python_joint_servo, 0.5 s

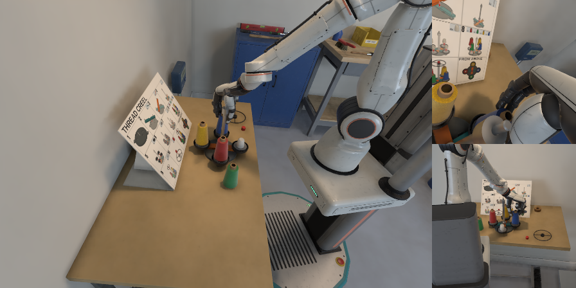R joints 32 0 138 -72 28 85, 420 -300 135, -1 -1 -100, 38 -93 1, 36, tips 21 36 176, 33 93 178, 9 92 178, -15 60 79, -31 59 72. Torso joints 508. Base. Camera 634 458 666, -18 -72 -66, -98 18 8
arm.servo_j([0.555, -0.002, 2.406, -1.254, 0.484, 1.487])
arm.gripper.move(0.036)
arm.move_thumb(0.021, 0.036, 0.176)
arm.move_index(0.033, 0.093, 0.178)
arm.move_middle(0.009, 0.092, 0.178)
arm.move_ring(-0.015, 0.060, 0.079)
arm.move_little(-0.031, 0.059, 0.072)
torso.move(0.508)
base.move(0.000, 0.000, 0.000)

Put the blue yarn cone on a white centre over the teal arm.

arm.servo_j([0.555, -0.005, 2.404, -1.246, 0.487, 1.477])
arm.gripper.move(0.050)
arm.move_thumb(0.021, 0.027, 0.177)
arm.move_index(0.033, 0.102, 0.178)
arm.move_middle(0.009, 0.104, 0.178)
arm.move_ring(-0.015, 0.060, 0.083)
arm.move_little(-0.030, 0.057, 0.076)
